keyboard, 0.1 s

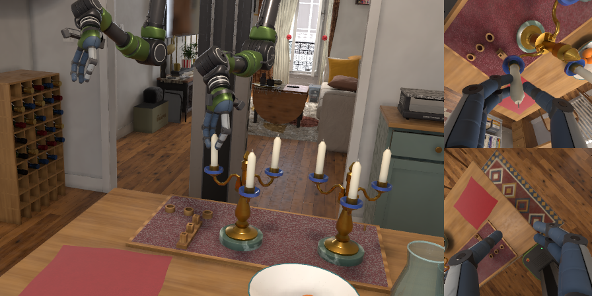R -412 216 1347, -13 94 -32, -63 17 76, 51, tips 0 -35 145, 12 33 146, -12 33 146. L 0 351 1172, -7 97 -22, 53 -15 -84, 13, tips 0 15 145, 12 -16 146, -12 -14 146. Base. Camera 632, 2 30 96, 100 -6 0

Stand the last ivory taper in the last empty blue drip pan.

R> x1 L> d1 r11 z7 thumb 0 2 0 index 0 -1 0 middle 0 -1 0
